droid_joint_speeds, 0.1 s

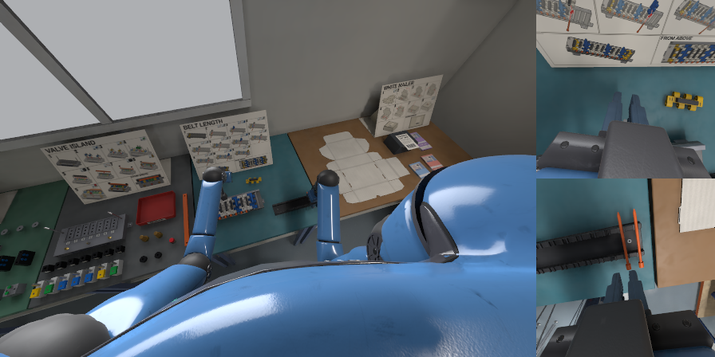R joints 21 -7 113 0 -106 -21, 367 -323 64, 0 0 -100, 1 -100 0, 13. L joints -18 15 85 -3 -69 6, 615 59 80, 49 -10 -87, -20 -98 0, 15. Torso joints 787. Base. Camera 96 -19 848, 51 -14 -85, -27 -96 0

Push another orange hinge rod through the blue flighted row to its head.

[0.13, -0.11, -0.18, 0.00, 0.29, -0.12, 0.87, 0.00, 0.00, 0.01, 0.00, 0.00, 0.00, 0.84, 0.001, 0.000, 0.000, 0.00]
